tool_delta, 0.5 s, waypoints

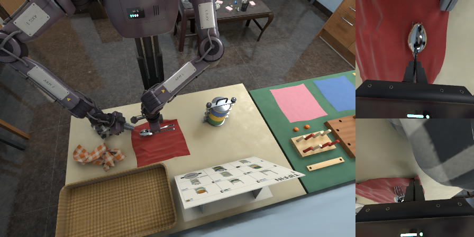R -249 822 423, 56 82 14, -25 1 97, 1. L -112 803 405, 0 100 0, -23 0 97, 6. Base. Camera 844, 1 86 51, 100 -1 0

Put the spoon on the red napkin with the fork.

R500500500500500500499 L496500513500500499494
